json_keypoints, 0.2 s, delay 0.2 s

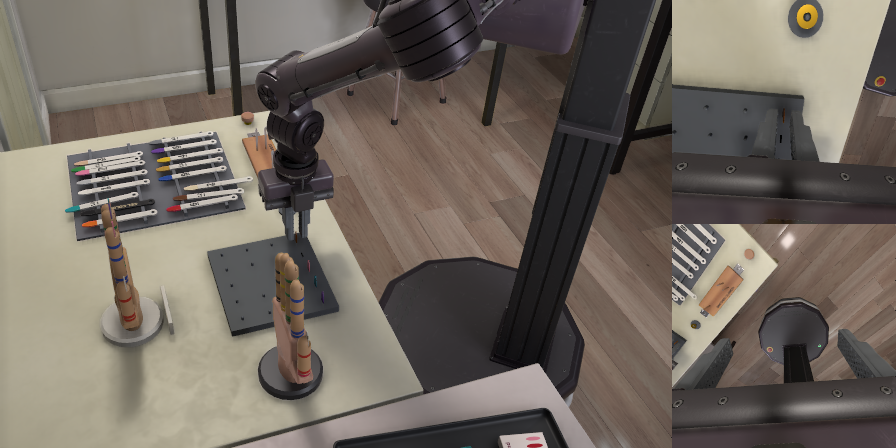R 442 36 1143, 0 0 -100, 0 -100 0, 110. L 296 423 816, 0 0 -100, -76 -65 0, 13. Base. Camera -82 1253 1626, 26 -71 -66, -93 -37 3
{"right": {"points": [442.2, 36.4, 1263.5, 442.0, 101.2, 1143.4, 442.1, -28.8, 1143.6]}, "left": {"points": [295.6, 422.8, 936.0, 283.3, 412.0, 816.0, 308.0, 433.4, 816.0]}, "base": [0.0, 0.0, 0.000]}

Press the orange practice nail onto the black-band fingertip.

{"right": {"points": [442.2, 36.7, 1263.4, 442.1, 101.4, 1143.3, 442.1, -28.6, 1143.6]}, "left": {"points": [295.4, 422.5, 936.0, 288.1, 416.0, 816.0, 303.2, 429.1, 816.1]}, "base": [0.1, 0.1, 0.000]}
